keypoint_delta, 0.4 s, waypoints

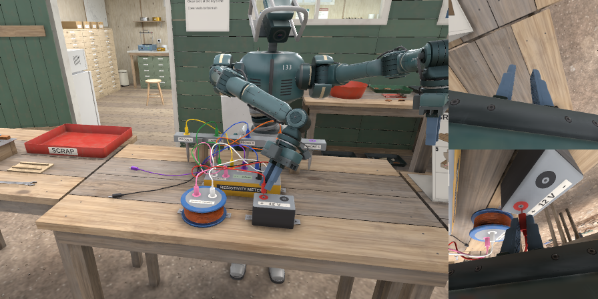R 122 427 727, -45 83 -34, 59 0 -81, 12. L 534 268 685, 12 99 -11, -68 1 -73, 26. Base. Camera 539, 0 40 92, 100 0 0

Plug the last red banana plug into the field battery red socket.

R501511501507500490493500509 L500500500 B500500500
